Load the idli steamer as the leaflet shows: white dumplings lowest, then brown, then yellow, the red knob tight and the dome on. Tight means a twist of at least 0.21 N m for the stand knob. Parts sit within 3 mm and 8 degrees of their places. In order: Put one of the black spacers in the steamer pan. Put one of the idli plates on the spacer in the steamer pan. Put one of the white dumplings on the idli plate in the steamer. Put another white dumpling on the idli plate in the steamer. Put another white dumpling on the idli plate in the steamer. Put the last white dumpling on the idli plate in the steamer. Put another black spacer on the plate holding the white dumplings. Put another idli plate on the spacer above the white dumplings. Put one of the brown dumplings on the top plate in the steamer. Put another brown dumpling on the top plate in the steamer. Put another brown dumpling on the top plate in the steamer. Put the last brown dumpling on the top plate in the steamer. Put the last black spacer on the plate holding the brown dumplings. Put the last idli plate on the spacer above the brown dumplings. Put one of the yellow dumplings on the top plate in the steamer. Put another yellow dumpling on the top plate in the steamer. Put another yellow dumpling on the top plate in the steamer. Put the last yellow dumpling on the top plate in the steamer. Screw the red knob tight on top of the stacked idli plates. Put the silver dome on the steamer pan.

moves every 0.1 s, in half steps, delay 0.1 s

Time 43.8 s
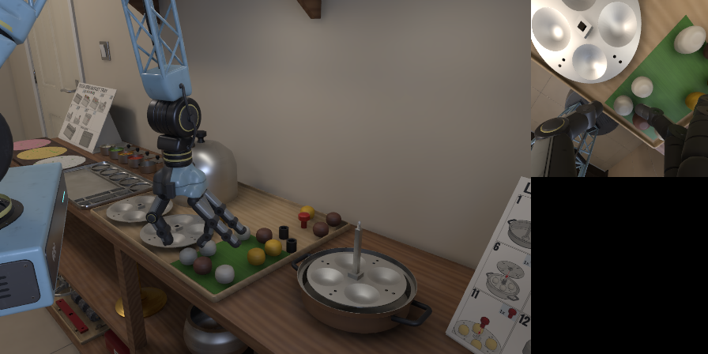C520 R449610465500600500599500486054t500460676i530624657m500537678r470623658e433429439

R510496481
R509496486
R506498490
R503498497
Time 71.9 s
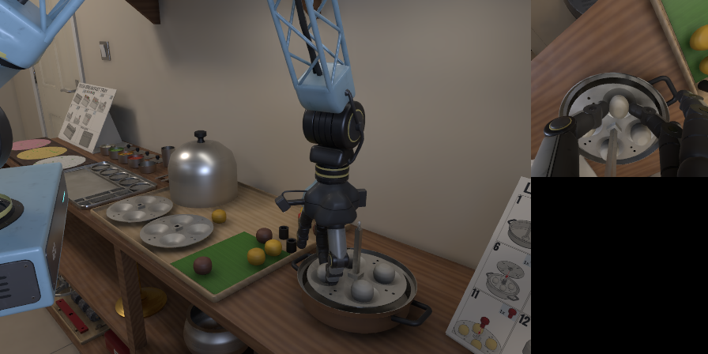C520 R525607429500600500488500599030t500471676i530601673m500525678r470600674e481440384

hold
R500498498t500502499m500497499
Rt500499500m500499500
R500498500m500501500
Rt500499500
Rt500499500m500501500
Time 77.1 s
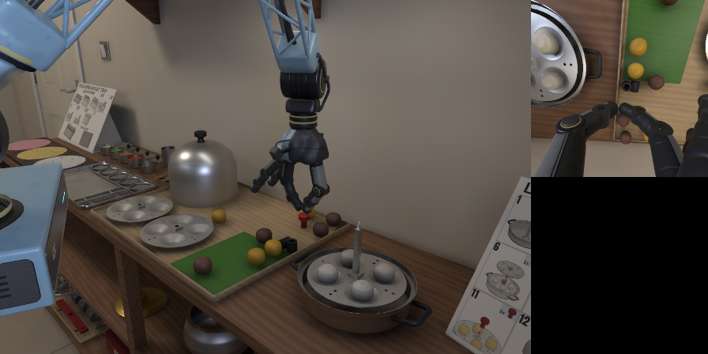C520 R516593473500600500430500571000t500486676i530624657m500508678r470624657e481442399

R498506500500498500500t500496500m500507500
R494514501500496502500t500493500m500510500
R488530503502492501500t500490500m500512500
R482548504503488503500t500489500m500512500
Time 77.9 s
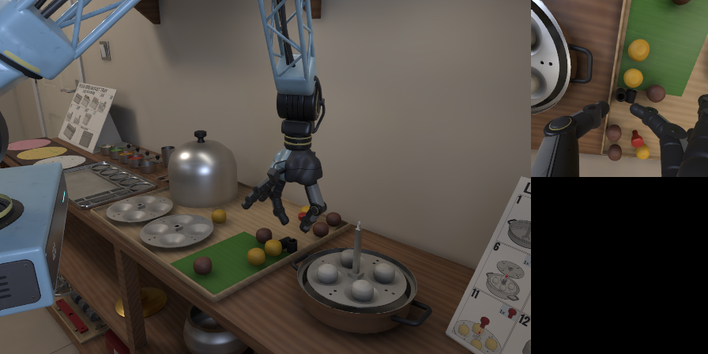C520 R511606474497600502422496563039t500468676i530624657m500530678r470624657e487450401

R494514501
R496506501
hold
hold
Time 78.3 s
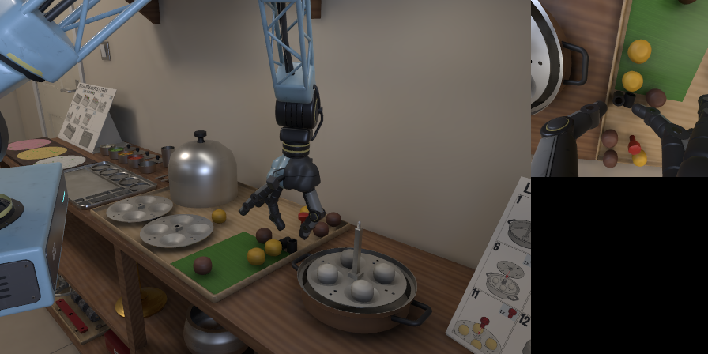C520 R510608475497600503421496561042t500467676i530624657m500532678r470624657e488451402

hold
R500512500t500502500m500498500
R500524500t500505500m500495500
R500536500m500495500
R502536500t500505500m500495500
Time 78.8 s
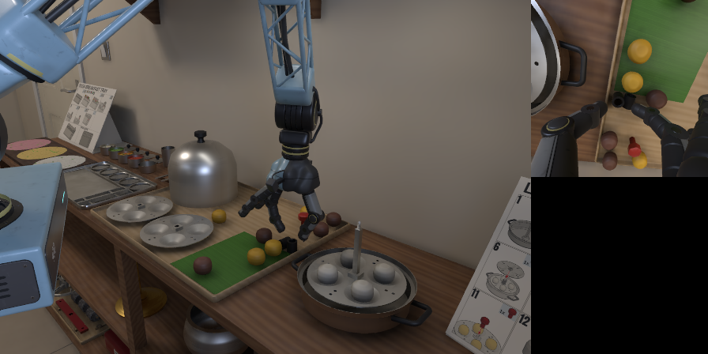C520 R510611475496600503421495561036t500469676i530624657m500529678r470624657e489453404

R500530500t500505500m500495500
R502520500t500505500
R503520497t500505500
Rt500499500
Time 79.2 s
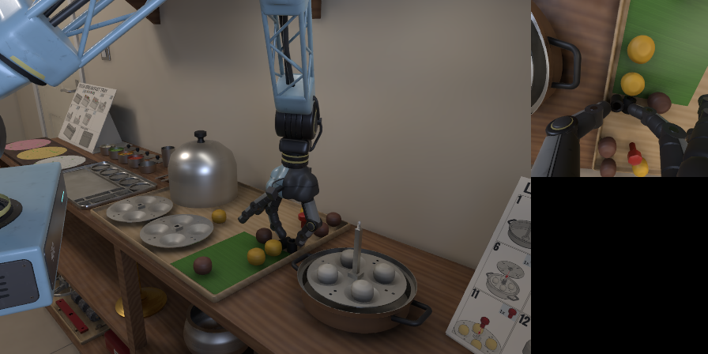C520 R510614475496600504421494561028t500474676i530624657m500524676r470624657e491455404

Rt500499500
hold
R503512497
R503504497
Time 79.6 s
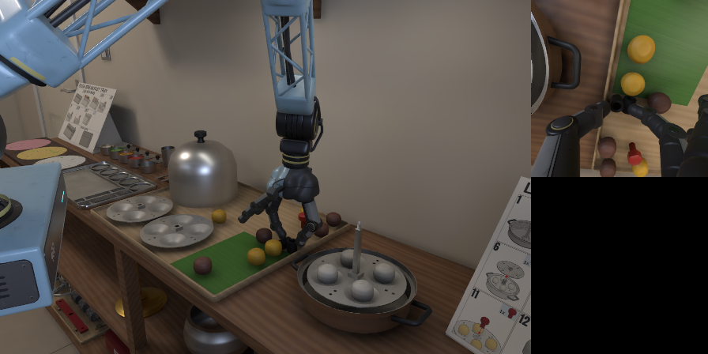C520 R510614475495600504421494561029t500473676i530624657m500525676r470624657e491455403

R504488499
R503470503m500497501
R502456524m500496500
R500456545m500495500
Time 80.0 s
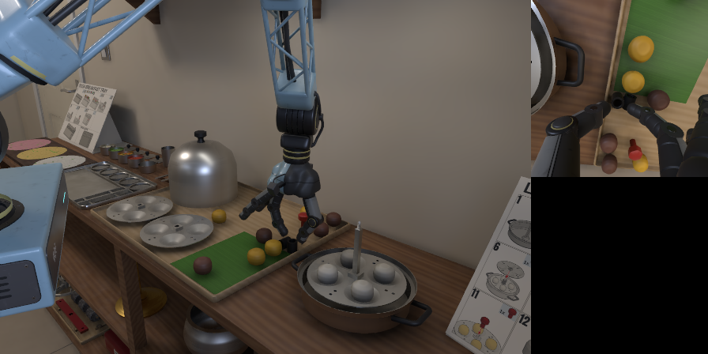C520 R511610476496600503421495561026t500473676i530624657m500523678r470624657e490453403

R500480562m500495500
R503506563m500495500
R501528549m500495500
R501540529m500495500
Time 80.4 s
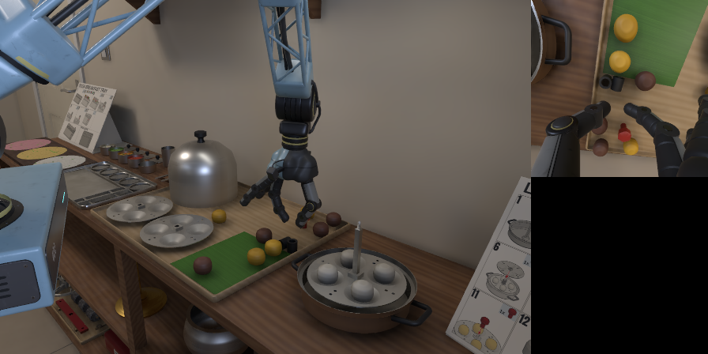C520 R511609488496600503421495561020t500473676i530624657m500516678r470624657e489455410

R500540510m500495500
R499534502m500495500
R500524500m500495500
R500516498m500495500
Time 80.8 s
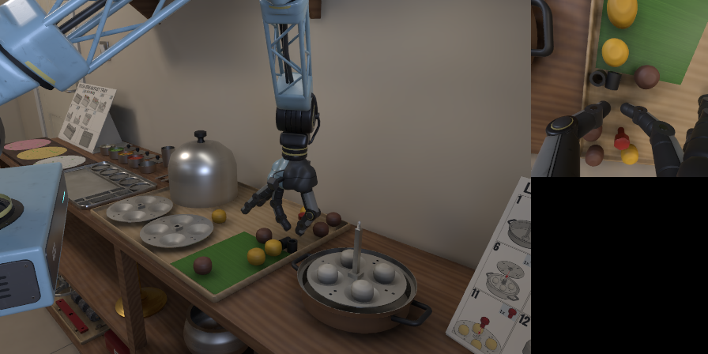C520 R511615490496600503421495561015t500473676i530624657m500511678r470624657e491459414

Rt500504499i500499501m500496498r500499501
Rt500502500i500501500m500499500r500500499
Rt500505500m500499500
Rt500505500m500500501r500501499
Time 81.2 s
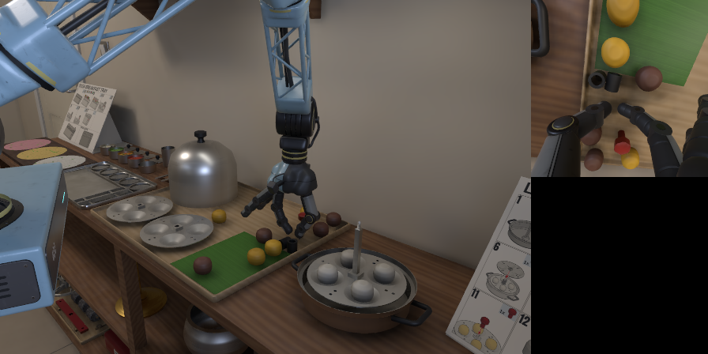C520 R511616490496600503421496561009t500475676i530625657m500507678r470623658e491460414

Rt500505500
Rt500505500
Rt500502500m500510500
R500498500t500497500m500514500
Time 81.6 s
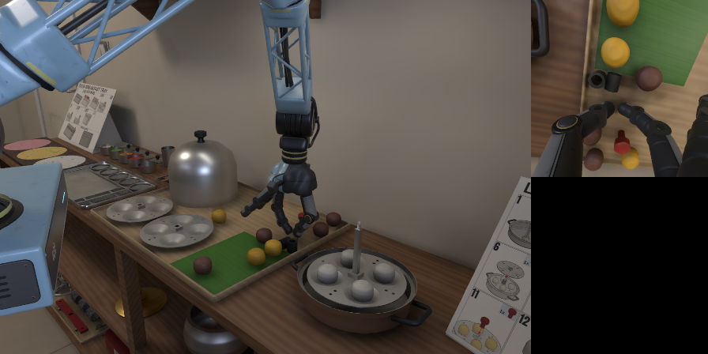C520 R511616490497600503421495561004t500481676i530625657m500509678r470625657e491460414

Rt500493500m500516500
Rt500490500m500514500
Rt500489500m500512500
Rt500491500m500508500
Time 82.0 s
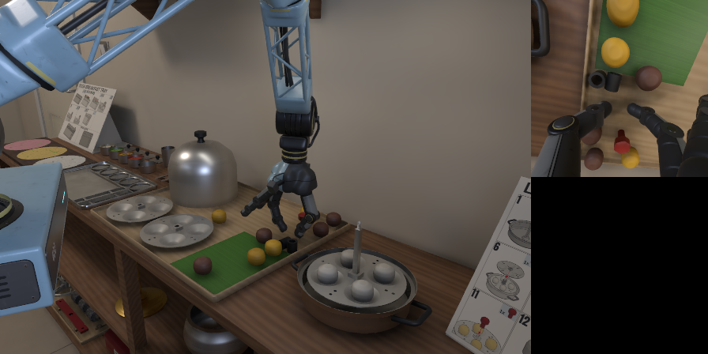C520 R511616490497600503421495561028t500473676i530625657m500525678r470625657e491460414

R500494500
R500484500m500502500
R500472500
R500464500
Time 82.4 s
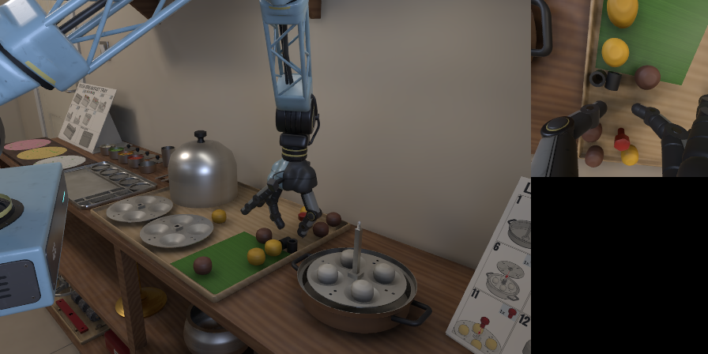C520 R511614490497600503421495561041t500467676i530625657m500531678r470625657e491459414

R500464500
R500472500
R500484500
R500494500
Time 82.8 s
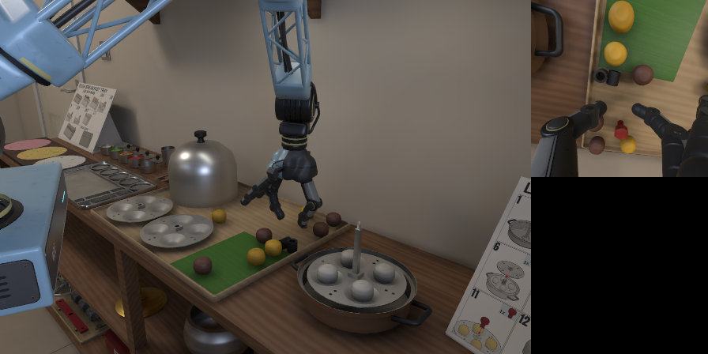C520 R511608490497600503421496561042t500466676i530625657m500531678r470625657e489455411

hold
hold
R500500490
R499500478
R499500459e502490473
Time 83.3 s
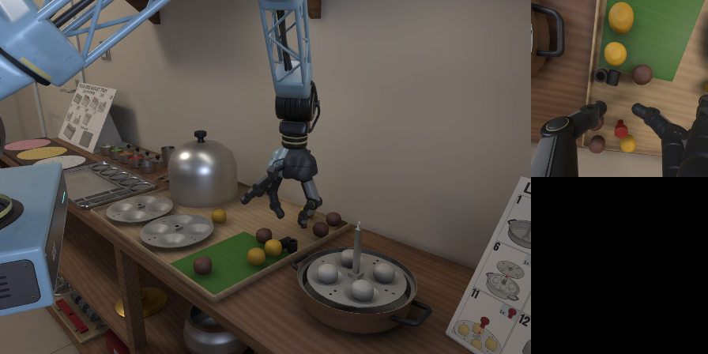C520 R511607489496600503421495561042t500466676i530625657m500531678r470625657e488455411

R500500449e502488465
R499502445
R500502449
R500502463
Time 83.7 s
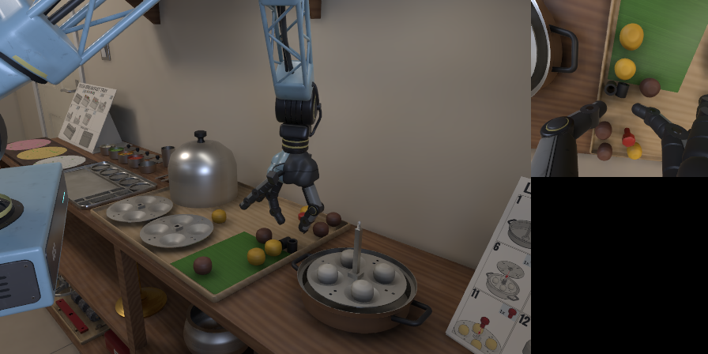C520 R511608480497600503421496561042t500466676i530625657m500531678r470625657e488452405

R500500475
hold
R499500496
hold
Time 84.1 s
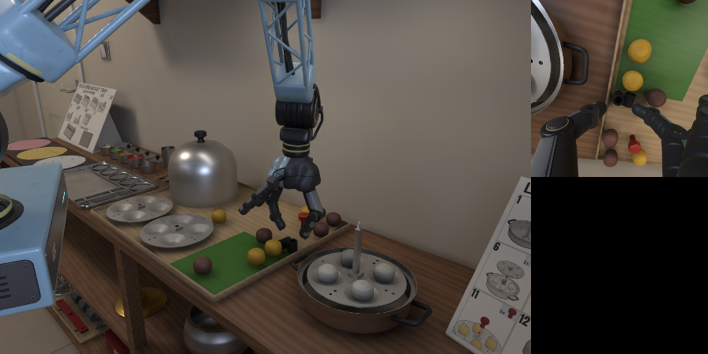C520 R511608475497600503421495561042t500466676i530625657m500531678r470625657e488451401

hold
hold
R500500500500506500500t500504500m500496500
R500500500500512500500t500503499m500496499
R500500500500524502500t500510497i500496503m500485496r500495504
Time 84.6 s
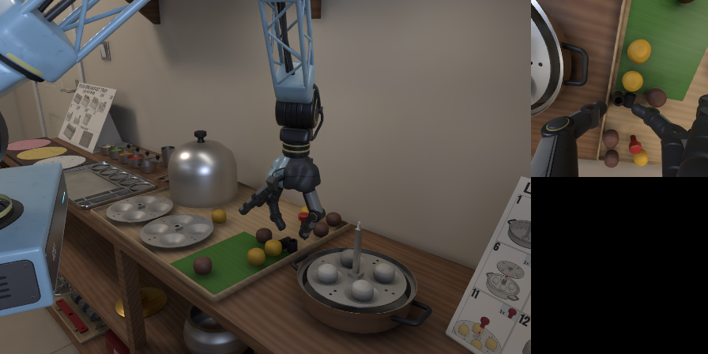C520 R511608475497600503423495563039t500468676i530625657m500530678r470625657e488451402

R500500500500532502500t500502500i500499500m500498500r500500501
R500502500502538501500t500504499i500499500m500495499r500499501
R500502498502540501500t500510498i500495504m500487496r500495504
R500502498502542501500t500499501i500502499m500503501r500501499
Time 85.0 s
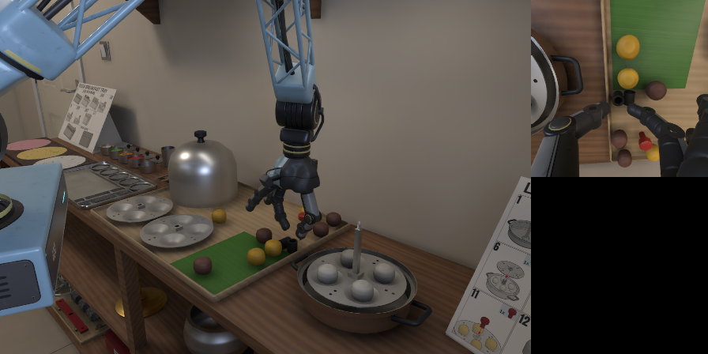C520 R510608475496600505442494581021t500475674i530621659m500519675r470622659e486449404

R501500498502542501500
R500500500502542501500
R500500498502542501500i500501499
R498502500502542500500
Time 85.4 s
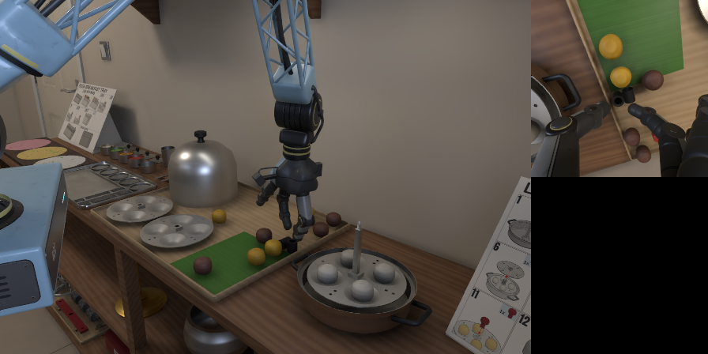C520 R511608474497600507465492593030t500472676i530625657m500525677r470624657e484447406

R500502500504540499500
R500500500504540499500
R500500498504540499500
R500502498502542500500
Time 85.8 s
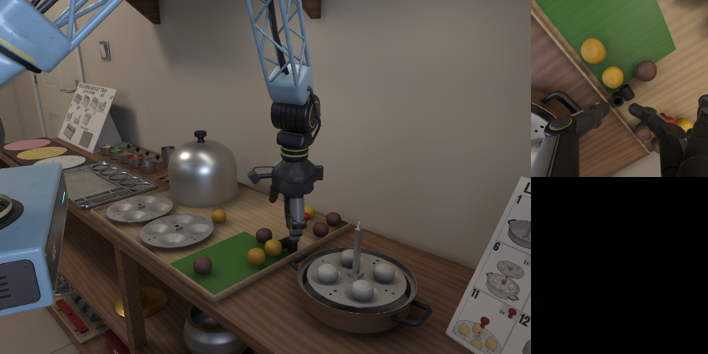C520 R511609474499599510493490599031t500472676i530625657m500526678r470624657e480445409

R498502500502540500500
R500500500502536500500
R500500498502530500500
R500500498502520500500
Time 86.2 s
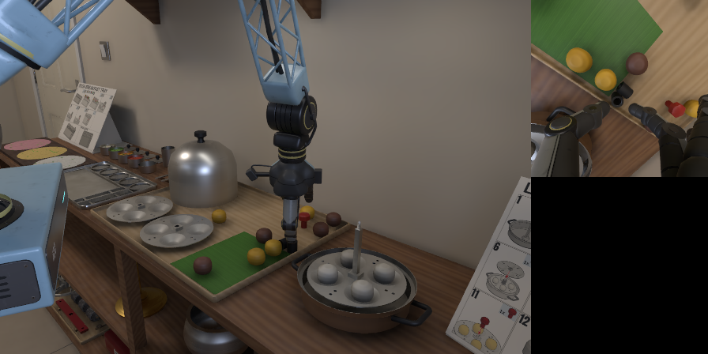C520 R511609474502599511520488597031t500472676i530625657m500526678r470624657e476443413

R498502500500512500500
R500500500500506500500
hold
hold
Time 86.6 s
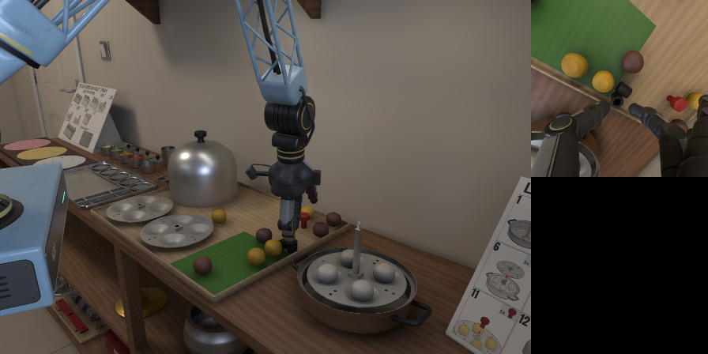C520 R511609474503599512528488595031t500472676i530625657m500526678r470624657e475442415

hold
R500506500
R500514500
R500522500
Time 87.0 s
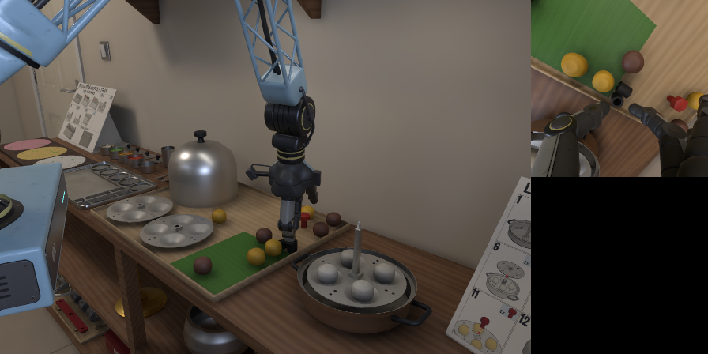C520 R511611474503599512528488595031t500472676i530625657m500526678r470624657e475443416

R500526500
R500526500
R500522498
R500516498
